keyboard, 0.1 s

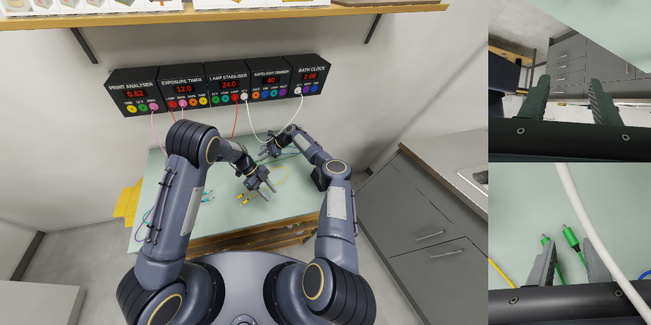R 93 685 616, -68 73 -5, -8 0 100, 30. L 111 614 338, 62 62 -48, 61 1 80, 43. Base. Head 0 50. Camera 740, 0 77 64, 100 0 0

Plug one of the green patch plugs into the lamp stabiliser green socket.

R> a6 f7
